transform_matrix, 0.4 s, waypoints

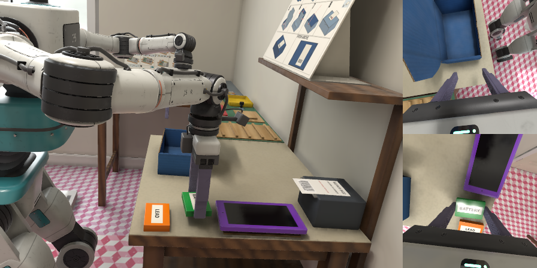R 453 -271 38, 0 0 -100, 1 -100 0, 83. L 458 210 97, -3 -28 -96, -99 12 0, 76. Base. Camera 322 -928 424, 18 93 -32, 98 -16 9
right matrix: 1.000 0.006 -0.002 0.453 0.005 -1.000 -0.004 -0.271 -0.002 0.004 -1.000 0.038; gripper: 0.083
left matrix: -0.119 -0.992 -0.034 0.458 -0.953 0.124 -0.276 0.210 0.278 0.000 -0.961 0.097; gripper: 0.076
base: 0.000 0.000 0.000

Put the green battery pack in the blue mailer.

right matrix: 0.998 -0.061 0.002 0.439 -0.061 -0.998 -0.010 -0.156 0.002 0.009 -1.000 0.114; gripper: 0.080
left matrix: -0.119 -0.992 -0.034 0.457 -0.953 0.124 -0.276 0.210 0.278 0.000 -0.961 0.097
